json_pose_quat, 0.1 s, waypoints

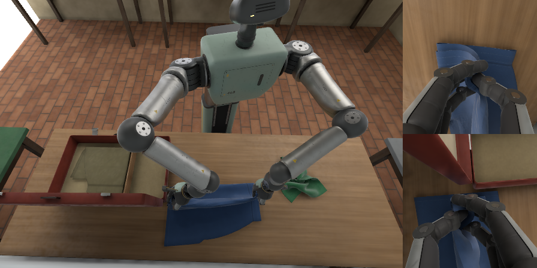R 438 -382 165, -14 -46 -88, -97 25 3, 0, tips 0 -12 141, 23 -15 138, 0 4 148, -23 -12 140. L 498 20 108, -3 1 -100, 97 -25 -3, 1, tips 0 12 142, 23 15 138, 0 -6 149, -23 7 143. Base. Camera 681 -317 1100, -50 12 -86, 23 97 1
{"right": {"position": [0.438, -0.382, 0.165], "rotation": [0.203, 0.597, -0.763, 0.139], "gripper": 0.000, "thumb": [0.000, -0.012, 0.141], "index": [0.023, -0.015, 0.138], "middle": [0.000, 0.004, 0.148], "ring": [-0.023, -0.012, 0.140]}, "left": {"position": [0.498, 0.020, 0.108], "rotation": [0.012, -0.790, -0.613, 0.010], "gripper": 0.001, "thumb": [0.000, 0.012, 0.142], "index": [0.023, 0.015, 0.138], "middle": [0.000, -0.006, 0.149], "ring": [-0.023, 0.007, 0.143]}, "base": [0.000, 0.000, 0.000]}

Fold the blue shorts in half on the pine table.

{"right": {"position": [0.401, -0.372, 0.200], "rotation": [0.217, 0.599, -0.761, 0.120], "thumb": [0.000, 0.008, 0.129], "index": [0.023, -0.016, 0.137], "middle": [0.000, -0.017, 0.137], "ring": [-0.023, -0.016, 0.138]}, "left": {"position": [0.479, 0.026, 0.125], "rotation": [0.007, -0.790, -0.613, 0.005], "gripper": 0.000, "thumb": [0.000, -0.009, 0.129], "index": [0.023, 0.016, 0.138], "middle": [0.000, 0.018, 0.136], "ring": [-0.023, 0.015, 0.137]}, "base": [0.000, 0.000, -0.001]}
